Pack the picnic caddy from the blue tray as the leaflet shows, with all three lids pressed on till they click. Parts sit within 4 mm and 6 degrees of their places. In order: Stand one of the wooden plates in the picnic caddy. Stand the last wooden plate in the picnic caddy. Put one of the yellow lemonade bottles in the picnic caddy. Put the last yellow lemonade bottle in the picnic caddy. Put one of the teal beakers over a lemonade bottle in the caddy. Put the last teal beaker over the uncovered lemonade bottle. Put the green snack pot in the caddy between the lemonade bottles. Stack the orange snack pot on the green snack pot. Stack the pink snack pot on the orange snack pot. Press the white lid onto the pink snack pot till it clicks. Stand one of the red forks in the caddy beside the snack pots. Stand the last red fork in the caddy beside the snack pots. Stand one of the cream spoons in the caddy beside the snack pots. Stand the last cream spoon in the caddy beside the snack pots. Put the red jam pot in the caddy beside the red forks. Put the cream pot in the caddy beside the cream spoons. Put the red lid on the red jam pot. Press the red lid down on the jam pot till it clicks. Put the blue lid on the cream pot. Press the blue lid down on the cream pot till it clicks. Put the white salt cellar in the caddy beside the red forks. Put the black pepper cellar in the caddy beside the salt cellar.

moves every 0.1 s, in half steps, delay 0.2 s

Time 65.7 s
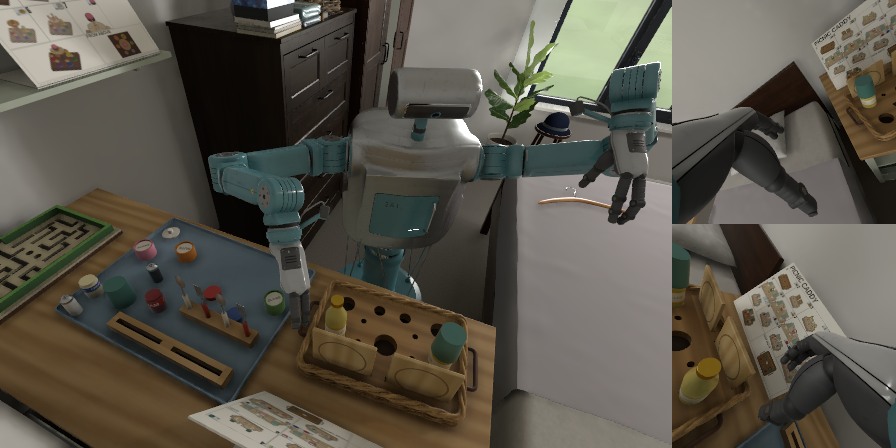C541 R484639351500600499514499401069t515505625i521589625m504589625e438612433 L642594388500600500502500600096t515512623i521394624m504394625e689595439

R390508524502534501500
R392508524500534500500
R392508524500534500500
R393508527500532500500
R392506529499532502500
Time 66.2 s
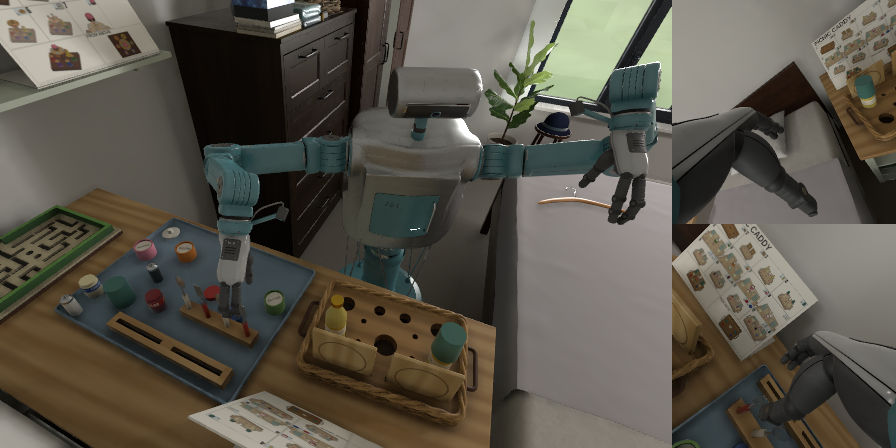C541 R455641357501600500482500402069t515505625i521589625m504589625e432615447 L642594388500600500502500600096t515512623i521394624m504394625e689595439

R392508529499532502500
R392508531500532500500
R393508533500532500500
R393508533501532503500
R395508534501530503500
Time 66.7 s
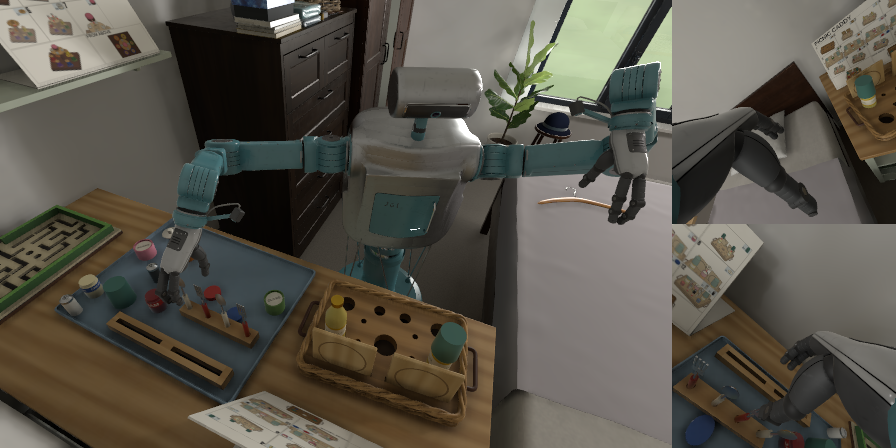C541 R425643365501600499453500412069t515505625i521589625m504589625e429617457 L642594388500600500502500600096t515512623i521394624m504394625e689595439

R394506536500528500500
R394506538500526500500
R396510538499526502500
R398516537499526502500
R400524538499522502500
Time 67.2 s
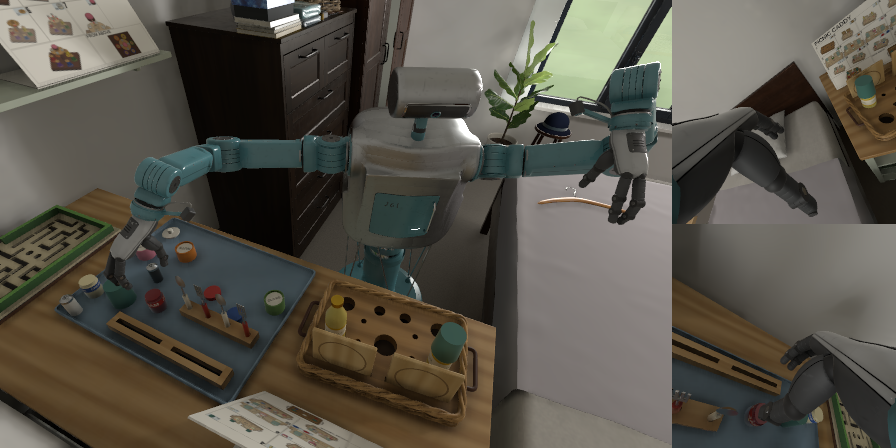C541 R396645375501600500432501427069t515505625i521589625m504589625e429618460 L642594388500600500502500600096t515512623i521394624m504394625e689595439

R403534536499520502500
R415552530500516500500
R434566523502512501500
R460566515501508503500
R481556509499504502500
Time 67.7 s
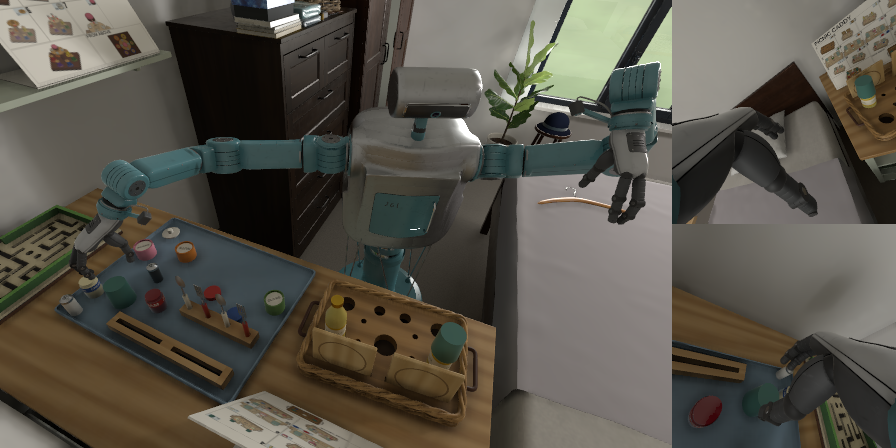C541 R371655384501600500419501441069t515505625i521589625m504589625e429619458 L642594388500600500502500600096t515512623i521394624m504394625e689595439

R492532504
R497512501
hold
hold
R500514500
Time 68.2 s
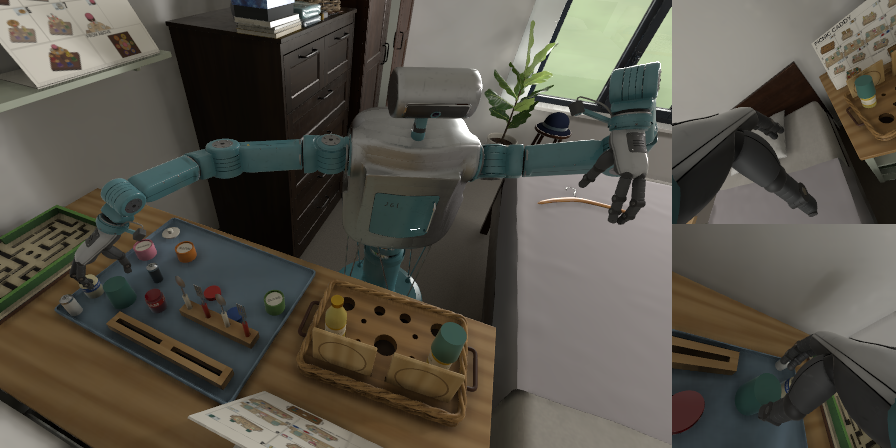C541 R367665385500600500418500443069t515505625i521589625m504589625e429620458 L642594388500600500502500600096t515512623i521394624m504394625e689595439

R500528500t500502500i500497500m500497500
R500538500t500508500i500492500m500492500
R499538502t500502500i500497500m500496500
R499534502t501509500i500495500m500497500
R500526500t500501500i500498500m500498500
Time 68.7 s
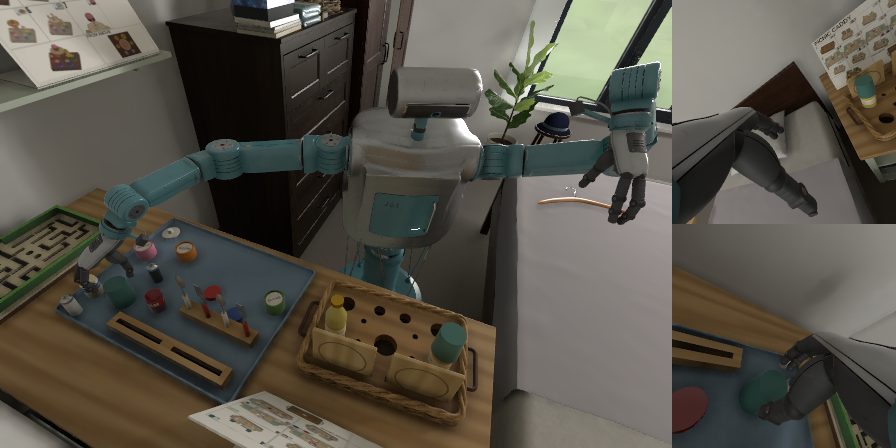C541 R367671385500600500418500443059t515509625i521584625m504584625e429622459 L642594388500600500502500600096t515512623i521394624m504394625e689595439

R500514500t500503500i500495500m500495500
Rt500503500i500495500m500495500
R500500500m500496500
Rt500504500i500497500
Rt501517497i500489498m500495498
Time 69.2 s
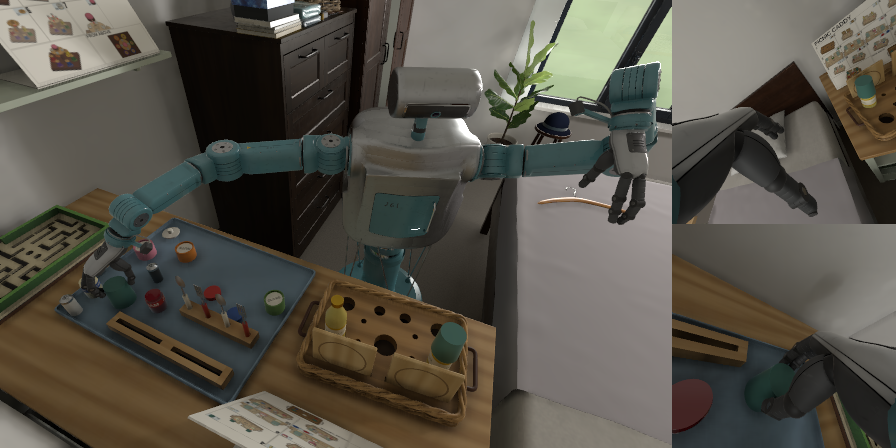C541 R367675385500600500418500443050t515514625i521578625m504578625e429622459 L642594388500600500502500600096t515512623i521394624m504394625e689595439

Rt502529493i499482496m500491497
R502496501t502526494i499484497
R502482501t501522495m501491498
R504464501t501517497i500488498m501493499
R516442503500498500500t500513499i500490499m501494500
R532426506500496500500t500510499i500493499m500496500
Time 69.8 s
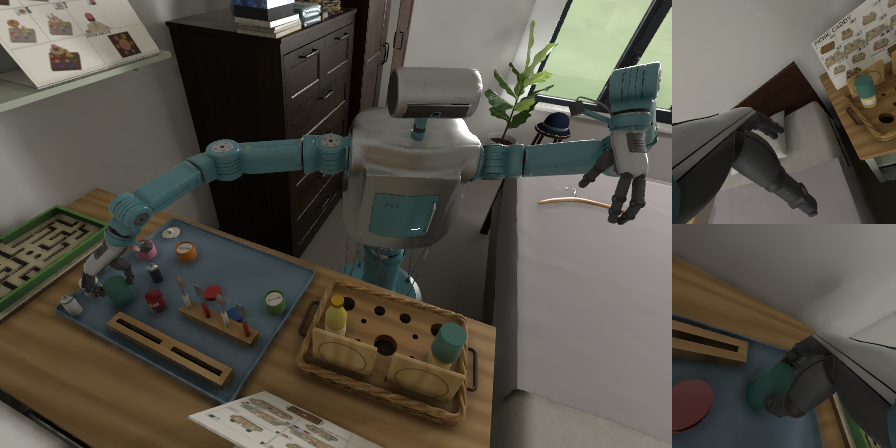C541 R367673385500600500418500443046t515516624i521577625m504577625e429622459 L642594388500600500502500600096t515512623i521394624m504394625e689595439

R555422511500492500500t500507499i500495499
R574430517500488500500t500506499i500496499m500497499
R590444520500486500500t500505500i500497500m500498500
R598456521501484498500t501506500
R605466521501480498500t501510499i499495500m500497499
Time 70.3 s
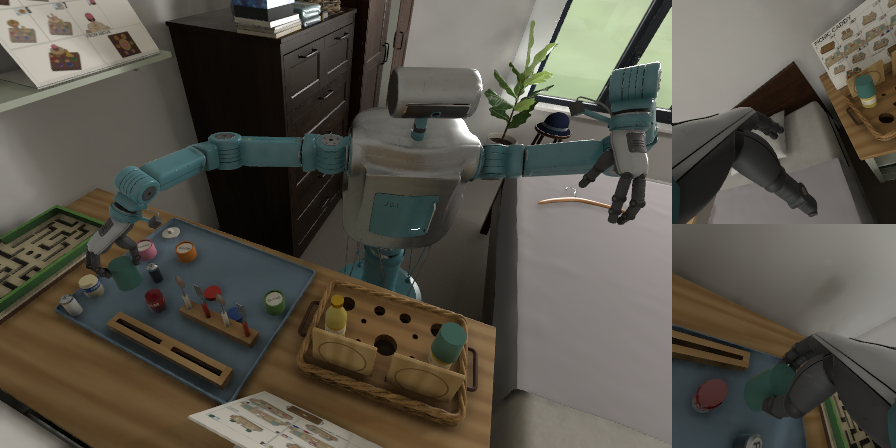C541 R381654388499600500422499438048t515514624i522576625m504577625e428618472 L642594388500600500502500600096t515512623i521394624m504394625e689595439

R607472519501478498500t501511499i499494499m500496499e504504545
R608474515501478498500t501509499
R608476511501478498500t500507499i500495499m500497499
R610476505501476498500i500496499
R609474501501474498500t500507499
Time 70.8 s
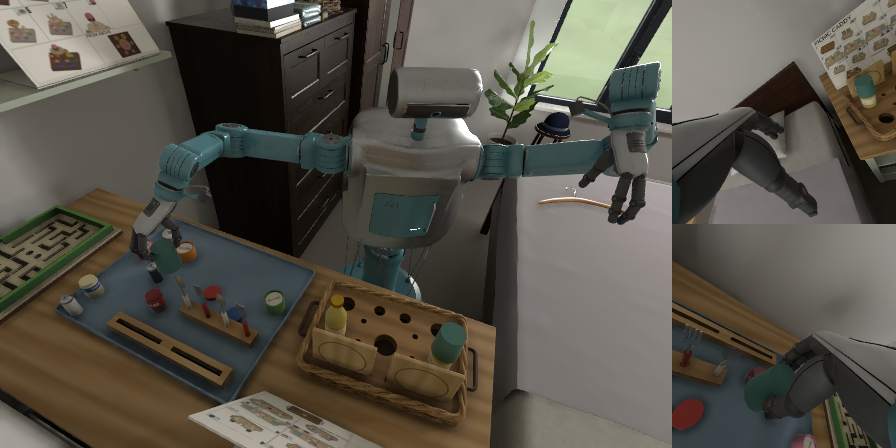C541 R409646394499600499434499424047t515515625i521576625m504577625e429618483 L642594388500600501502499600096t515512623i521394624m504394625e689595439

R609474495501474498500t500509499i500495500
R609474488503474497500t501512499i500494500m500496500
R608474484503474497500t501513498i500493499
R607474479501474498500t501511499
R607474475501474498500t500509499i499494499
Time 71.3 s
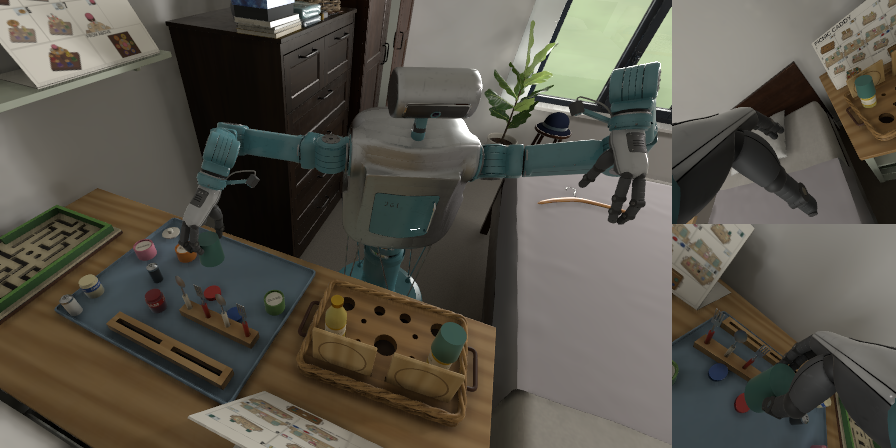C541 R437638393499600500453500412047t515515624i521577626m504577626e429617478 L642594388500600500502500600096t515512623i521394624m504394625e689595439

R604474470501474498500t500507500i499495500m501497499
R601474465500474500500t500506500i499496500
R600474462500476500500t500505499i500497499e509488404
R599474458501476498500t500505499i500498499m500498499e518484403
R597474453499478497500e526482403
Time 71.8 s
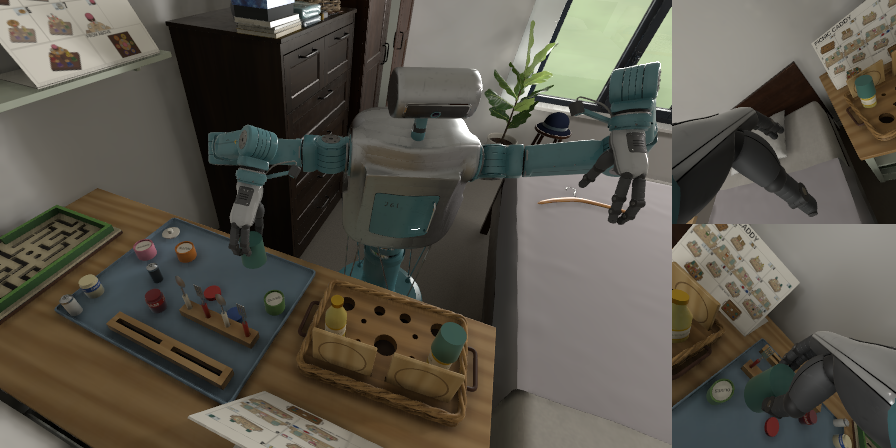C541 R466631386499600500476500403048t515514625i521576626m504577626e429616456 L642594388500600500502500600096t515512623i521394624m504394625e689595439

R596476449500478500500t500509500i500496500
R595476446500478500500t501513498i500492499m500496499
R593478445500480500500t501516498i500490499m500494499
R589484444498482499500t501514498i499491499
R585500445498484499500t500512498i499492499m500495499
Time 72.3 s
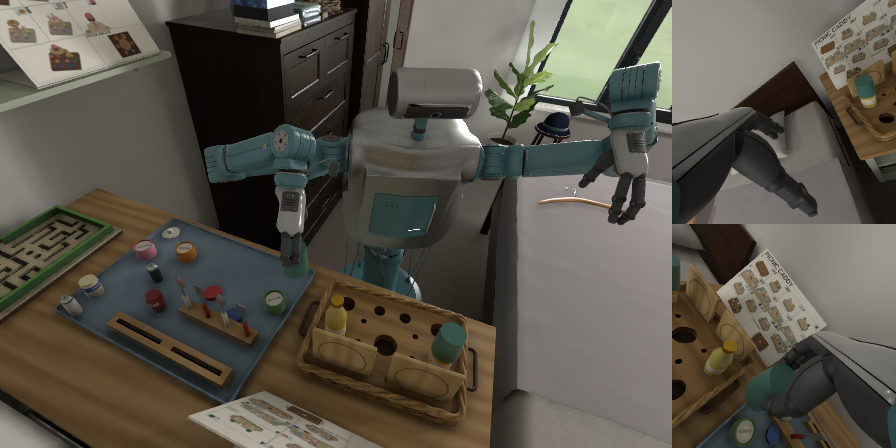C541 R492625373500600501496500400047t515515624i521577625m504578625e440611430 L642594388500600500502500600096t515512623i521394624m504394625e689595439

R576518451498488499500t500510499i499493499
R552534468500492500500t500508499i500494499m501496499
R526538483i500495499
R508526494499498497500t500507499m500497499
Rm500497500
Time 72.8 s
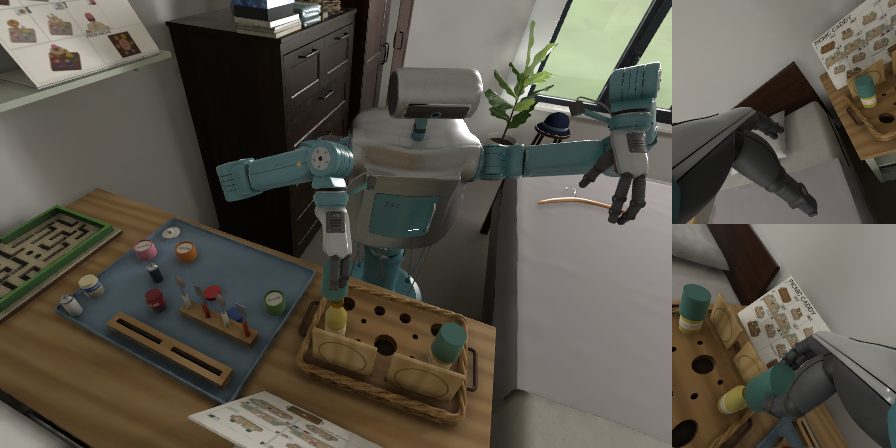C541 R510628361499600501507501400047t515515624i521576625m504577625e451612417 L643594388500600500502500600096t515512623i521394624m504394625e689595439

Rt500510499
Rt501511499i499494500
R500502500m500496499
R498508499t501510499e496496505
R498516499t500509499i500495499
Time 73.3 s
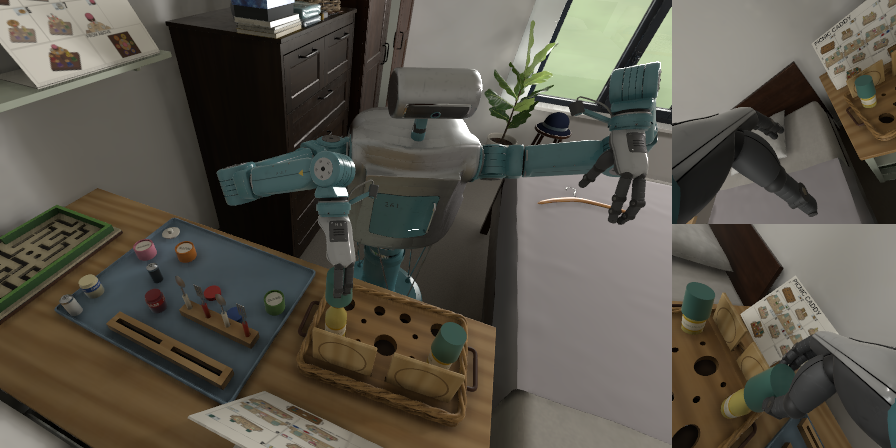C541 R511631361500600500508500400047t515515624i521576625m504577626e450613417 L642594388500600500502500600096t515512623i521394624m504394625e689595439

R500520500t500507499m500497499
R500522500t500506499i500496499
R500526500t500506500
R500532500t500509500
R500538500t500511499i500495499
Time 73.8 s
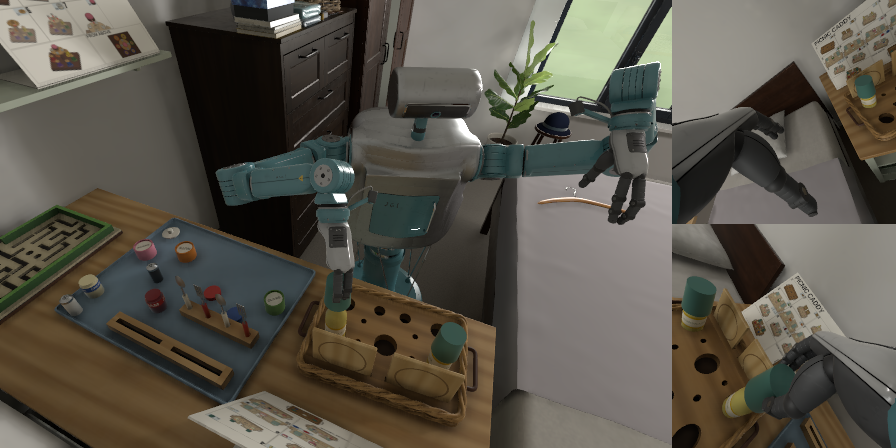C541 R511635361500600500508500400048t515514624i521576625m504577625e449615418 L642594388500600500502500600096t515512623i521394624m504394625e689595439

R500540500i500494499m501497499
R500540500
R500540500t500509499i499494500
R500536500
R500526500
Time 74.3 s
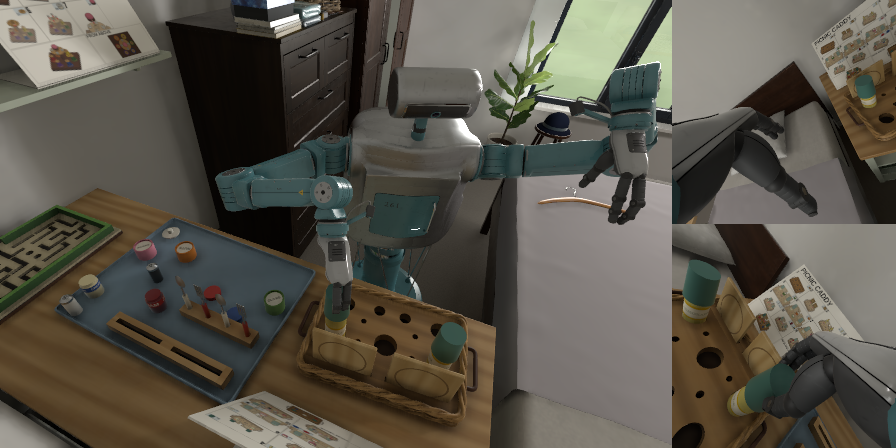C541 R511646361500600500508500400047t515515624i521576625m504577625e447620420 L642594388500600500502500600096t515512623i521394624m504394625e689595439

R500514500t501508499i500495499
Rt500507499i500496499m500497500
Rt500506499
Rt501508499
Rt500507500
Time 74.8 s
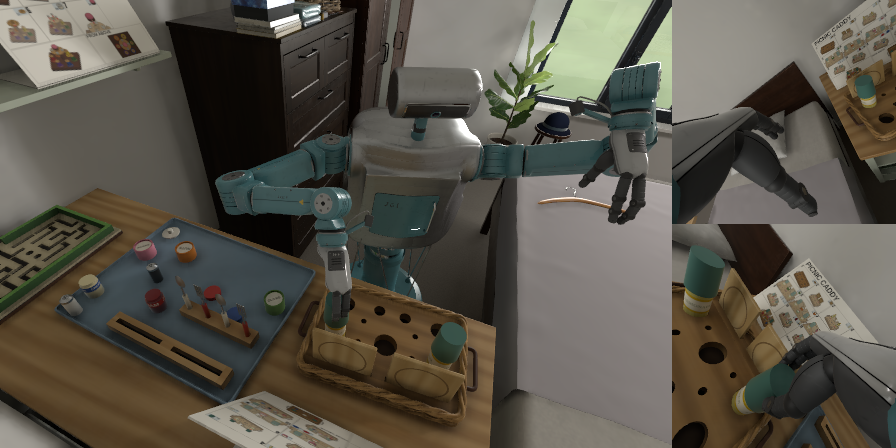C541 R511650361500600500508500400049t515514624i521577625m504577625e447621420 L642594388500600500502500600096t515512623i521394624m504394625e689595439

R500500500t500502500i500499500m500499500
R500498500t500499500i500501500m500501500
Rt500499500i500502500m500502500
Rt500498500i500502500m500502500
Rt500498500i500503500m500503500
Rt500495500i500506500m500506500
Rt500495500i500508500m500507500
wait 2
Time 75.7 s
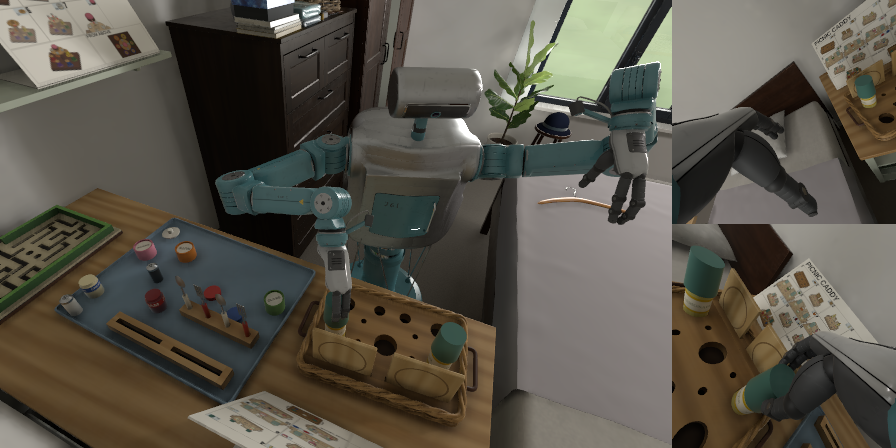C541 R511650361500600500508500400058t515510624i521582625m504583626e447621420 L642594388500600500502500600096t515512623i521394624m504394625e689595439

R500480500
R500458500
R500446500
R500450500
R500468500
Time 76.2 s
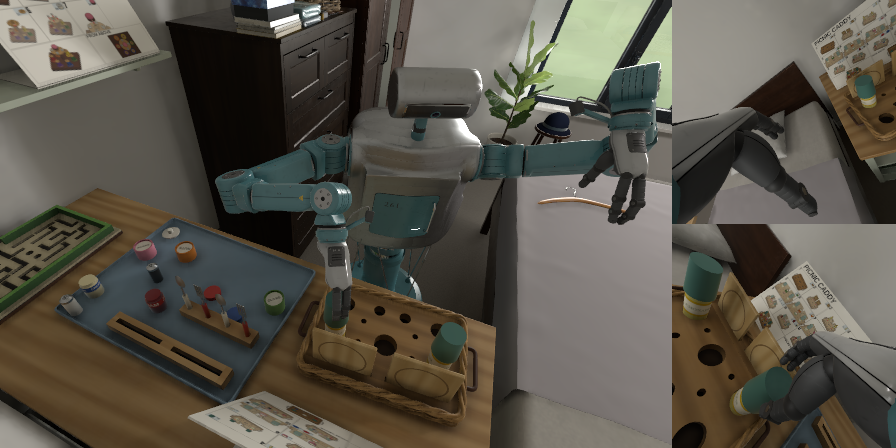C541 R511644361500600500508500400065t515507624i521587625m504587625e448618419 L642594388500600500502500600096t515512623i521394624m504394625e689595439

hold
hold
hold
B495500500
B483500499
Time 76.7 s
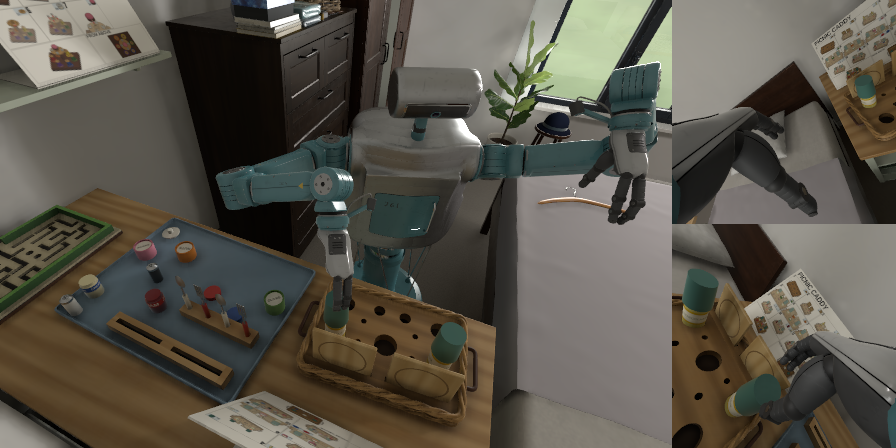C541 R511639361500600500508500400065t515507624i521587625m504587625e449617418 L642594388500600500502500600096t515512623i521394624m504394625e689595439

B468500499
B458500499
B458499498
B467499498
B483500499
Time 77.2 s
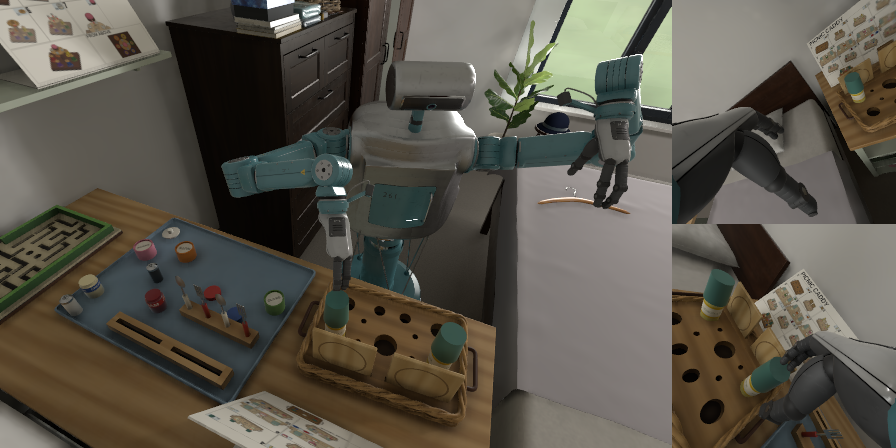C541 R511638378500600500508500400065t515507624i521587625m504587625e449617436 L642594405500600500502500600096t515512623i521394624m504394625e689595455

hold
hold
hold
hold
hold
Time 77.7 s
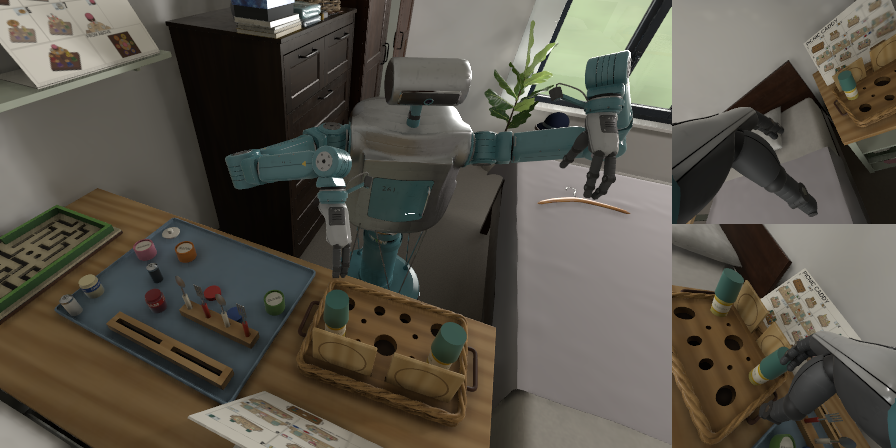C541 R510639382500600500507500400065t515507624i521587625m504587625e449617440 L642594408500600501502499600096t515512623i521394624m504394625e689595459

hold
hold
hold
R475510500500508500500t500498500i500501500m500502500
R445520501500516500500
R422526502500526500500i500501500
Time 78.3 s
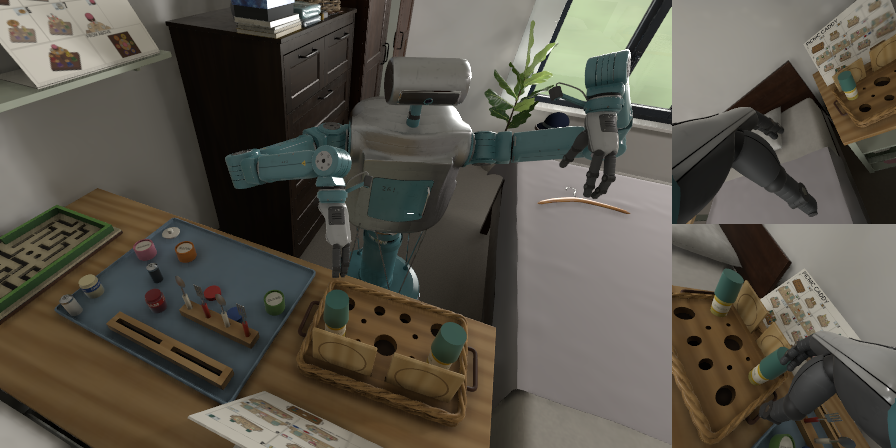C541 R510639382500600500507500400065t515507624i521587625m504587625e448617441 L642594409500600500503500600096t515512623i521394624m504394625e689595459

R413530504500534500500
R411532503500538500500
R411534503500538500500
R411540503500536500500
R415552503501534503500
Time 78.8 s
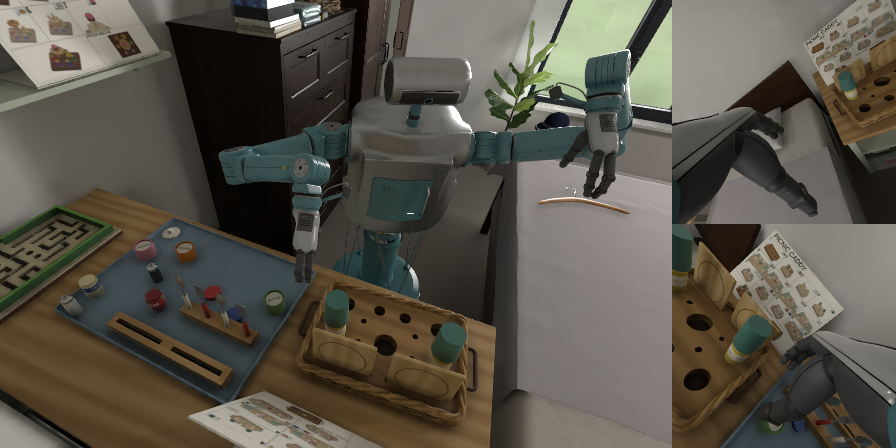C541 R488647383501600500479500402068t515505624i521588625m504588625e439621453 L642594409500600500503500600096t515512623i521394624m504394625e689595459

R434572502501524503500e482512538
R458586501500514500500
R477578501
R489562501
R498534499
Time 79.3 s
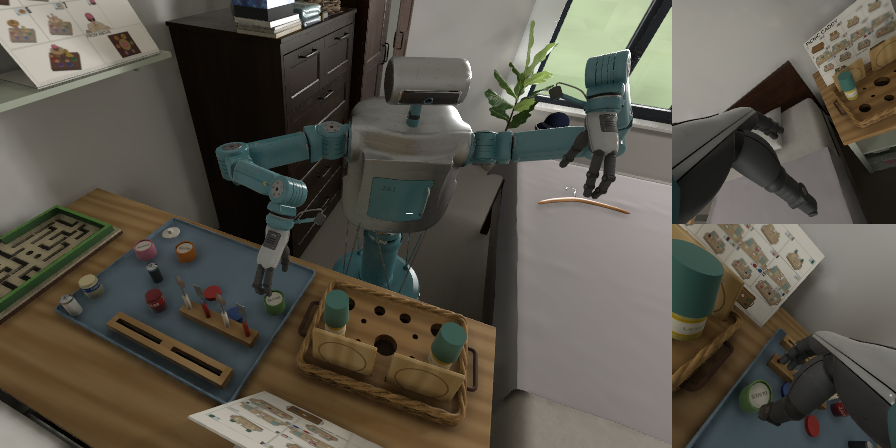C541 R471665383500600500457500410068t515505624i521588625m504588625e434625462 L642594409500600500503500600096t515512623i521394624m504394625e689595459

hold
R502500501
hold
R500502500t500503500i500497500m500497500
R498520499t500508500i500491500m500492500
